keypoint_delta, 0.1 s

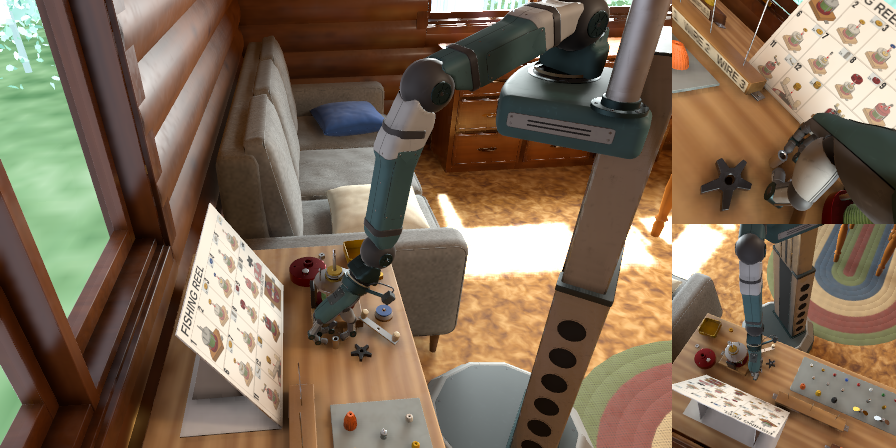R -17 833 801, 3 99 -9, -96 1 -27, 16, tips 17 25 107, 17 68 108, 7 43 74. Base. Camera 839, -1 54 84, 100 1 0

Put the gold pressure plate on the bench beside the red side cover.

R500482500510499503489499497t499492500i499507500m500500500 B500500500
